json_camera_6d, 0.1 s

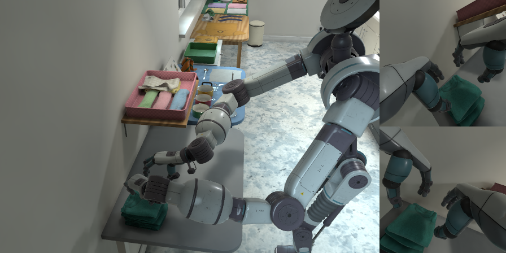R -145 220 1410, -37 75 55, -89 -45 1, 69, tips 21 13 153, 30 103 155, 6 103 154. L -191 282 1325, -2 62 78, 78 50 -38, 69, tips 21 -14 153, 30 -103 155, 6 -103 154. Base. Camera 1892, -1 -83 -56
{"right": {"position": [-0.145, 0.220, 1.410], "rotation": [-0.255, 0.488, -0.835, -0.893, -0.451, 0.009], "gripper": 0.069, "thumb": [0.021, 0.013, 0.153], "index": [0.030, 0.103, 0.155], "middle": [0.006, 0.103, 0.154]}, "left": {"position": [-0.191, 0.282, 1.325], "rotation": [0.626, -0.600, 0.498, 0.779, 0.500, -0.378], "gripper": 0.069, "thumb": [0.021, -0.014, 0.153], "index": [0.030, -0.103, 0.155], "middle": [0.006, -0.103, 0.154]}, "base": [0.000, 0.000, 0.000]}

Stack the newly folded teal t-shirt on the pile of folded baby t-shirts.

{"right": {"position": [-0.110, 0.216, 1.407], "rotation": [-0.221, 0.493, -0.842, -0.901, -0.433, -0.017], "gripper": 0.089, "thumb": [0.021, 0.002, 0.153], "index": [0.030, 0.114, 0.155], "middle": [0.006, 0.114, 0.154]}, "left": {"position": [-0.160, 0.284, 1.309], "rotation": [0.615, -0.601, 0.510, 0.788, 0.498, -0.363], "gripper": 0.088, "thumb": [0.021, -0.003, 0.153], "index": [0.030, -0.114, 0.155], "middle": [0.006, -0.113, 0.154]}, "base": [0.000, 0.000, 0.000]}
